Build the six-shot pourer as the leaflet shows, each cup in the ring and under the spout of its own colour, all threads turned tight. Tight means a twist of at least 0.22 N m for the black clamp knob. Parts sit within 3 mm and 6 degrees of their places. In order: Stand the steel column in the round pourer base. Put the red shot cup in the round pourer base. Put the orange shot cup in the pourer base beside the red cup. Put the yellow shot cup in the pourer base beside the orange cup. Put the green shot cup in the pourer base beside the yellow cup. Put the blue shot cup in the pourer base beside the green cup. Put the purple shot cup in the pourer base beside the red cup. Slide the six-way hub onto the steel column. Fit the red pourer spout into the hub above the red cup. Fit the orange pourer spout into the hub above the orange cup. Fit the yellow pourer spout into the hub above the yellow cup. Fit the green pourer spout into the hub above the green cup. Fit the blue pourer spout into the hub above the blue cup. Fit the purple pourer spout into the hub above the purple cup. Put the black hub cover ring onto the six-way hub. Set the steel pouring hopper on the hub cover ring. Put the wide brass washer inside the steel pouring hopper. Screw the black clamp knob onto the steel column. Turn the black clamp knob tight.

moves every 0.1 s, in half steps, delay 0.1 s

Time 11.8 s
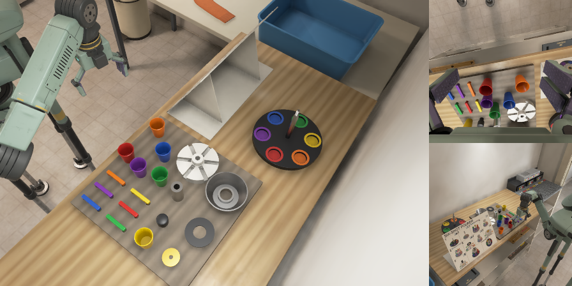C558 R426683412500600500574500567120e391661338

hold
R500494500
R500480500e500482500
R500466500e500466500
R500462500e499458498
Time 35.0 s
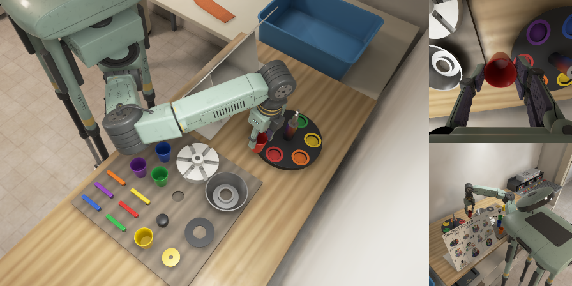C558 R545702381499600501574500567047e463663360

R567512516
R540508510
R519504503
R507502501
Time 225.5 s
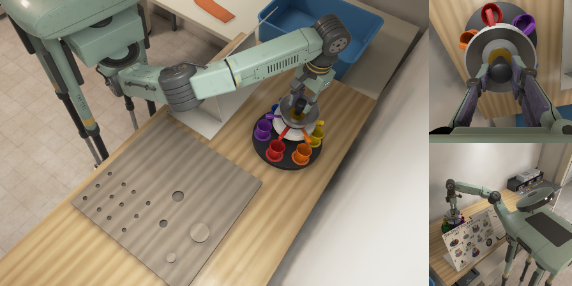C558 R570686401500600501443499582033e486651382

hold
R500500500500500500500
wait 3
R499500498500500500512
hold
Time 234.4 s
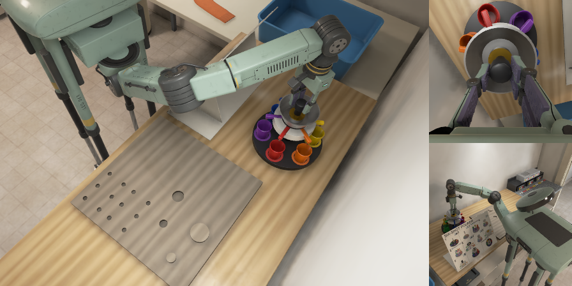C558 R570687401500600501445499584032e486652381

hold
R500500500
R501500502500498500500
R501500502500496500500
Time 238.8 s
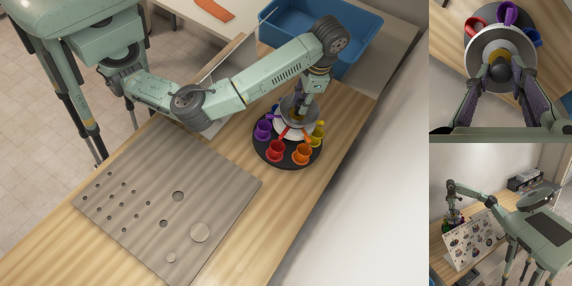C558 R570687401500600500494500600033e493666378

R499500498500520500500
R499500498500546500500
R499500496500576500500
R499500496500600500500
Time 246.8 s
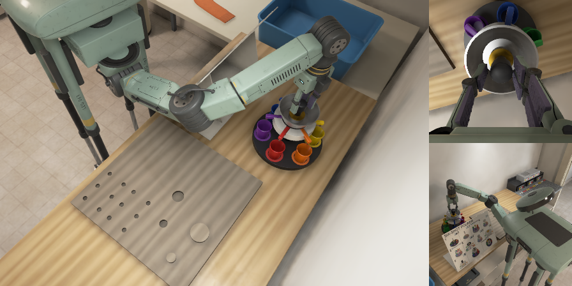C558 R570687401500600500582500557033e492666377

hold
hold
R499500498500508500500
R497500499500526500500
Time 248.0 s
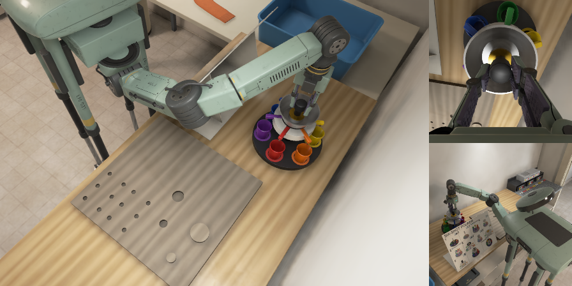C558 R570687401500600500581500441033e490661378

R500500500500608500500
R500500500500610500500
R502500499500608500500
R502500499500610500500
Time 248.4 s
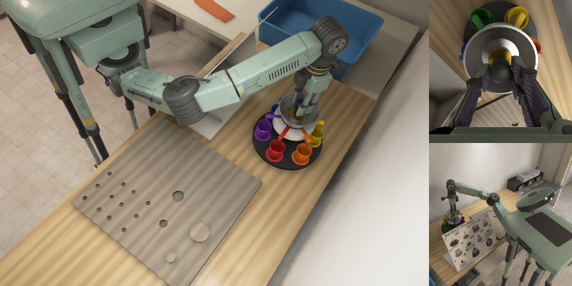C558 R570687401500600500517500401033e488658379

R502500499500612500500
R502500499500610500500
R504500499500608500500e498492505
R503500497497610499500e502502499
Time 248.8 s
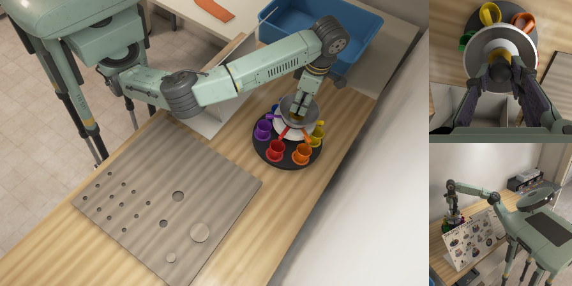C558 R570687401499600500442500418033e487654380

R503500497497610499500
R503500497498608501500e503504501
R503500497500602500500
R502500495500574500500
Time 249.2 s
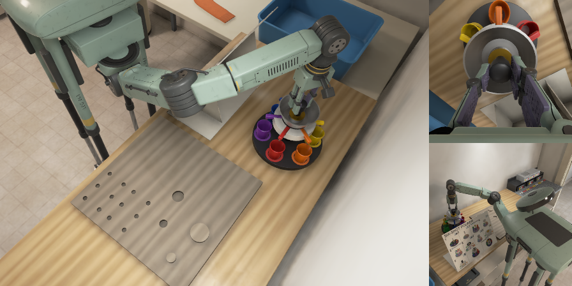C558 R570687401500600500402500482033e487655380

R500500500500474500500
hold
hold
hold
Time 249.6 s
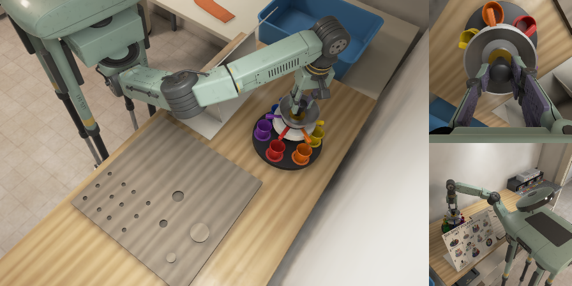C558 R570687401500600501402500479033e487655380

hold
R500500500500516500500
R500500500500534500500
R500500500500544500500
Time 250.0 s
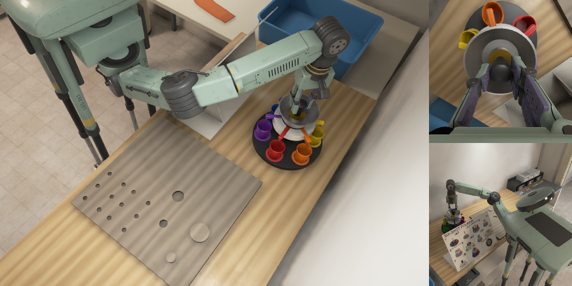C558 R570687401500600501400500494032e487655380

R500500500500540500500
R500500500500528500500
hold
hold
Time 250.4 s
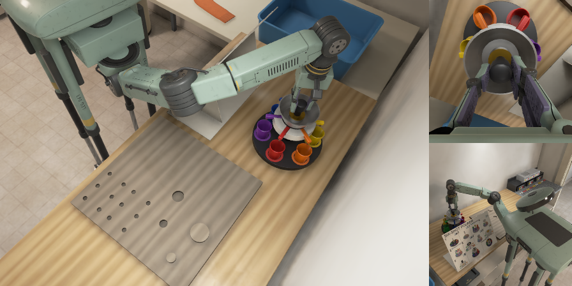C558 R570687401500600501400500509033e487654380

R500500500500502500520
hold
hold
hold
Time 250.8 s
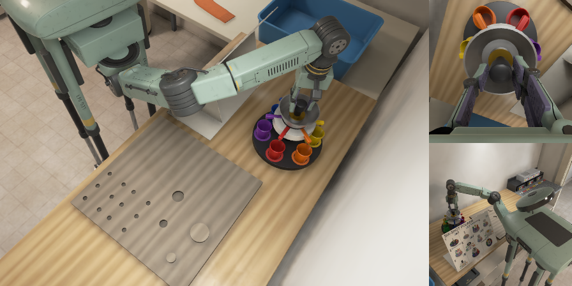C558 R570687401500600501400500509047e487654380

hold
hold
R500498500
R500488500
R498474501
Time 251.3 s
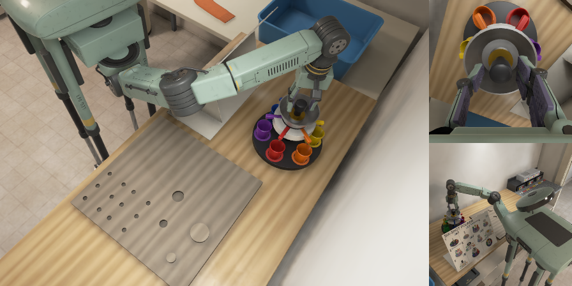C558 R570687401500600501400500509053e487654381

R495450498
R489438494
R469450482e481486495
R446474468500500500538e455494464
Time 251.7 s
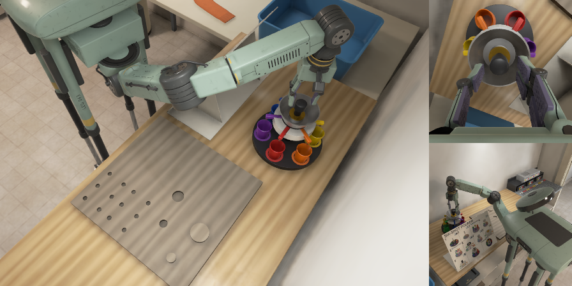C558 R568677400500600501400500509053e486650383

R423498453e426498439
R410512448500500500500e409500435
R402518444e399504437
R404518444e403508446
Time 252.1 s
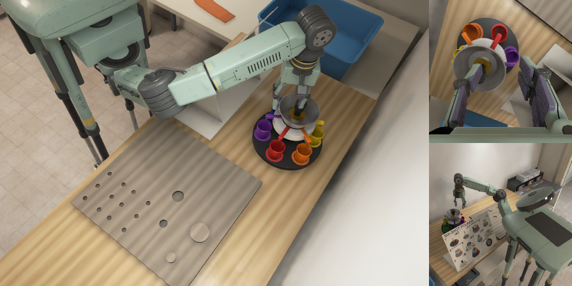C558 R552677391501600500400501509067e468650370

R409516446e409510455
R419516453e419510464
R441512465e441510476
R463508478499500503500e465506488
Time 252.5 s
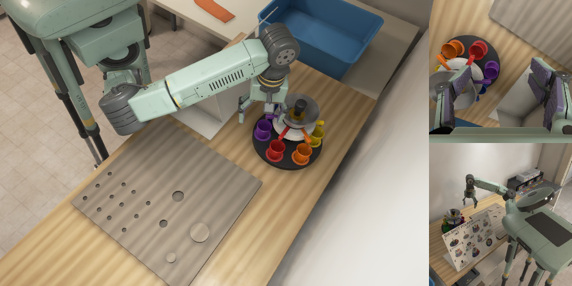C558 R533680380501600500400501509091e451652362

R483504490
hold
hold
hold
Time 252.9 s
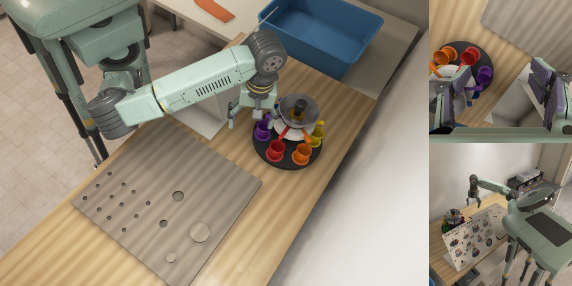C558 R531680379500600500400500509091e449652362

hold
hold
hold
hold
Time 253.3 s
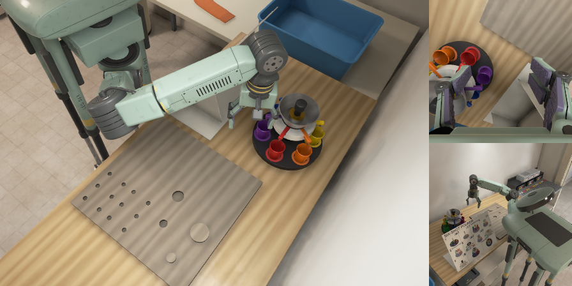C558 R531680379500600500400500509091e449652362

hold
hold
hold
hold
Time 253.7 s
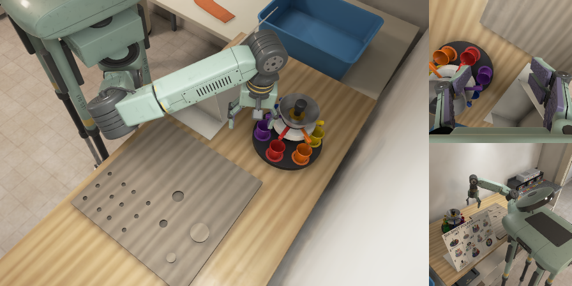C558 R531680379500600500400500509091e449652362

done
